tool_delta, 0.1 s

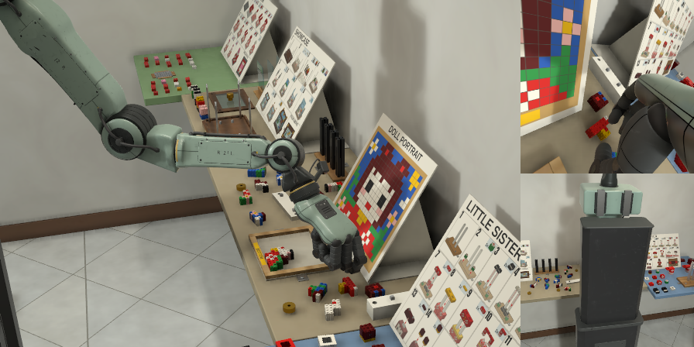R 119 897 1423, 0 100 -1, 67 -1 -74, 20, tips 23 29 128, 22 84 131, 8 52 89, -13 48 80. Base. Camera 940, -2 43 90, 100 5 0

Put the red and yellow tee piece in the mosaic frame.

R492515499499499529501t500500500i500499500m500500500r500500499
